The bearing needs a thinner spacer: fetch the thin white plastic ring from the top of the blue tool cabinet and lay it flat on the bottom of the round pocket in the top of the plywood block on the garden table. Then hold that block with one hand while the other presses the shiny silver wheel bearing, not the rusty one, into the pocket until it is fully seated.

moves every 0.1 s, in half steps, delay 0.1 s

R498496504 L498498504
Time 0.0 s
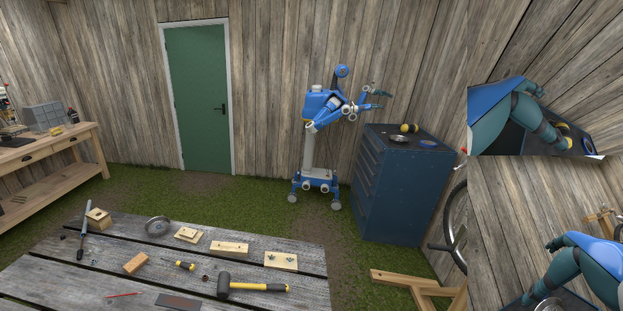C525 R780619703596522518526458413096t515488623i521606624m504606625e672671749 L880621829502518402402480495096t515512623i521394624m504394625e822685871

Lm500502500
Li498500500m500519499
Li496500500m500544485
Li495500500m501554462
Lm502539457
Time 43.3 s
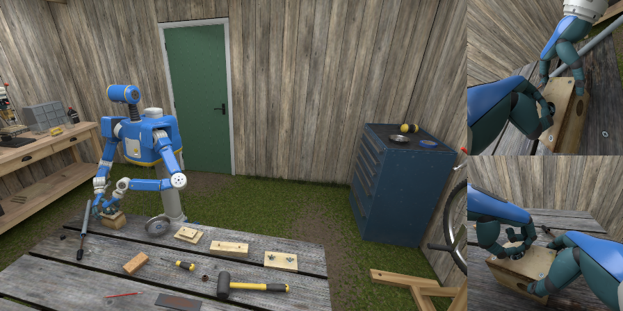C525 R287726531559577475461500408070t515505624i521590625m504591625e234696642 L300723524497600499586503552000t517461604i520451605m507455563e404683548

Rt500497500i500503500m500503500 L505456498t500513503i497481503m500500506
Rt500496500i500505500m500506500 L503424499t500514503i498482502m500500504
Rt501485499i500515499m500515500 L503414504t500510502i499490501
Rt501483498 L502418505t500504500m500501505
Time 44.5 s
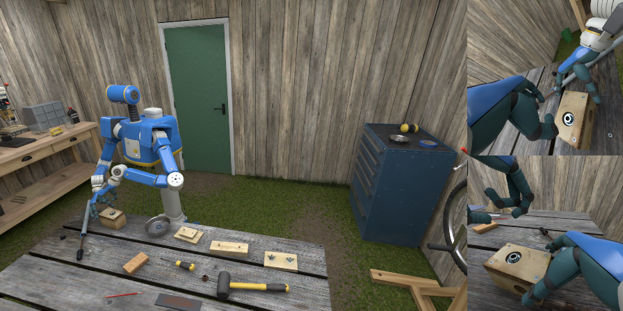C525 R283721532559577475461500408096t515488623i521605625m504606625e232695643 L301701524499600500585501552017t517475607i517431608m507457574e402677539

R461448518
R468456515
R482474509
L501498503
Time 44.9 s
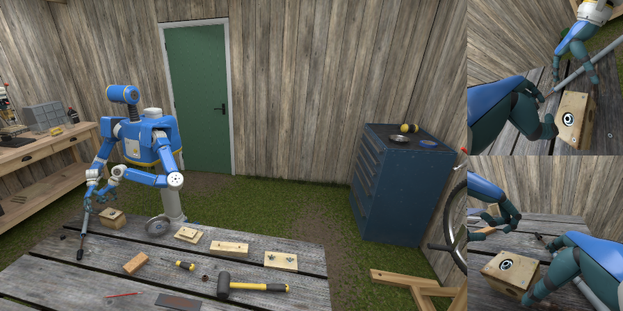C525 R276712535559577475461500408096t515488623i521605625m504606625e224690645 L300701524499600500585500552017t517475607i517431608m507457574e402677539

hold
R501498503
hold
hold
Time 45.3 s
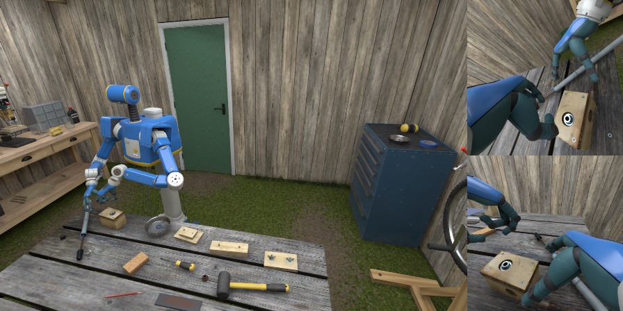C525 R276711535559577475461500408096t515488623i521605625m504606625e223690645 L301701524499600500585500552017t517475607i517431608m507457574e402677539

hold
hold
hold
hold
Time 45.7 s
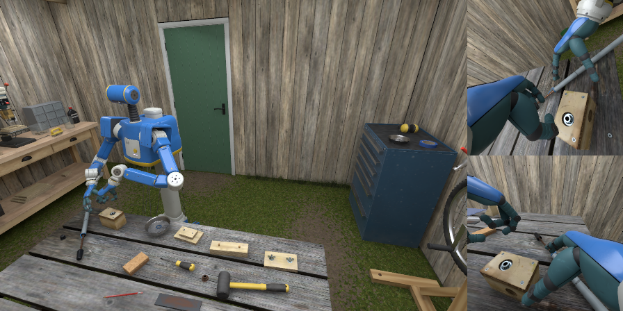C525 R276711535559577475461500408096t515488623i521605625m504606625e223690646 L301701524499600500585500552017t517475607i517431608m507457574e402677539

done
